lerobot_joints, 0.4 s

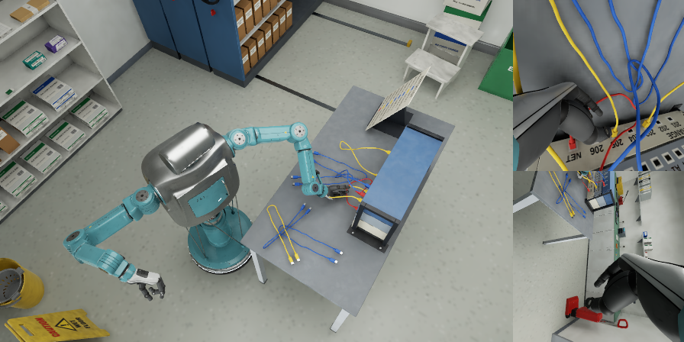R joints 96 94 -56 119 103 -69 -44, 433 -408 1181, 49 -28 -83, 49 87 0, 15, tips 15 26 124, 15 68 126, 6 44 74. L joints 58 69 -85 95 14 -71 -61, 477 592 857, 48 87 0, -6 3 100, 15, tips 15 -26 124, 15 -68 125, 6 -44 76. Torso joints 298. Base. Camera 970 -207 2526, -45 26 -85, 62 78 -9
{"right_j1.pos": 96.2, "right_j2.pos": 94.0, "right_j3.pos": -56.2, "right_j4.pos": 118.5, "right_j5.pos": 102.8, "right_j6.pos": -69.2, "right_j7.pos": -43.7, "right_grip.pos": 15, "right_thumb_x.pos": 15.1, "right_thumb_y.pos": 26.1, "right_thumb_z.pos": 124.5, "right_index_x.pos": 15.1, "right_index_y.pos": 67.6, "right_index_z.pos": 125.8, "right_middle_x.pos": 6.0, "right_middle_y.pos": 43.7, "right_middle_z.pos": 74.1, "left_j1.pos": 57.7, "left_j2.pos": 69.0, "left_j3.pos": -84.9, "left_j4.pos": 94.7, "left_j5.pos": 13.5, "left_j6.pos": -71.1, "left_j7.pos": -60.7, "left_grip.pos": 15, "left_thumb_x.pos": 15.1, "left_thumb_y.pos": -26.0, "left_thumb_z.pos": 124.2, "left_index_x.pos": 15.5, "left_index_y.pos": -67.6, "left_index_z.pos": 125.4, "left_middle_x.pos": 6.2, "left_middle_y.pos": -43.9, "left_middle_z.pos": 76.2, "t1.pos": 297.5, "forward.pos": 0.0, "left.pos": 0.0, "turn_left.pos": 0.0}

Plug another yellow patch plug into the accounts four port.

{"right_j1.pos": 96.3, "right_j2.pos": 94.1, "right_j3.pos": -56.2, "right_j4.pos": 118.5, "right_j5.pos": 102.8, "right_j6.pos": -69.2, "right_j7.pos": -43.7, "right_grip.pos": 15, "right_thumb_x.pos": 15.1, "right_thumb_y.pos": 25.4, "right_thumb_z.pos": 124.1, "right_index_x.pos": 14.8, "right_index_y.pos": 67.6, "right_index_z.pos": 125.8, "right_middle_x.pos": 5.8, "right_middle_y.pos": 43.7, "right_middle_z.pos": 74.0, "left_j1.pos": 56.0, "left_j2.pos": 72.3, "left_j3.pos": -84.9, "left_j4.pos": 109.0, "left_j5.pos": 12.0, "left_j6.pos": -81.7, "left_j7.pos": -56.8, "left_grip.pos": 16, "left_thumb_x.pos": 15.3, "left_thumb_y.pos": -26.1, "left_thumb_z.pos": 124.2, "left_index_x.pos": 15.6, "left_index_y.pos": -68.0, "left_index_z.pos": 125.5, "left_middle_x.pos": 6.2, "left_middle_y.pos": -43.9, "left_middle_z.pos": 74.2, "t1.pos": 297.5, "forward.pos": 0.1, "left.pos": 0.0, "turn_left.pos": 0.0}
